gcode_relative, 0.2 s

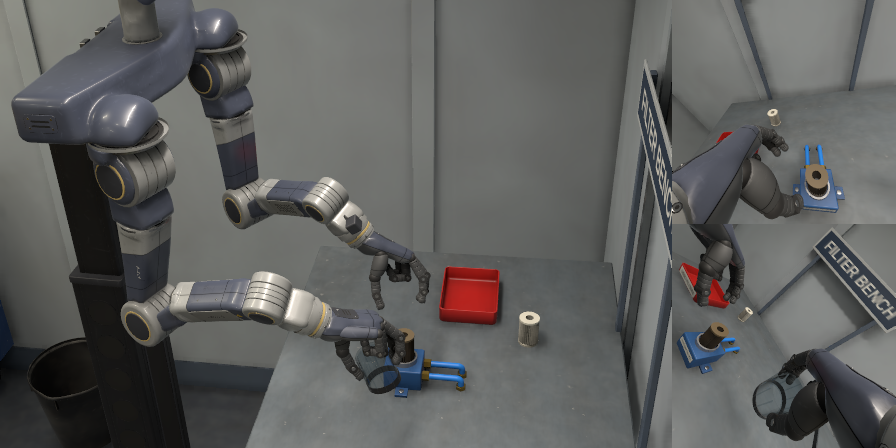R 469 -239 1031, 34 -2 -94, 82 49 28, 50, tips 15 14 125, 24 79 125, 6 78 126, -10 43 56, -22 42 51. L 475 -16 1004, 17 -36 -92, -90 -43 0, 64, tips 15 -7 124, 24 -86 126, 6 -87 125, -10 -40 66, -21 -39 60. Base. Camera 700 -1375 2014, -21 83 -52, 98 21 -5

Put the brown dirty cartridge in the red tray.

T1 G91 G1 X-1.0 Y-10.8 Z-0.5 A0.3 B-1.1 C-2.5 S35.1
T1 M100 (index) 0.0 -1.0 0.0
T2 G91 G1 X1.7 Y-17.3 Z-14.7 A0.0 B-0.1 C-0.3 S63.9
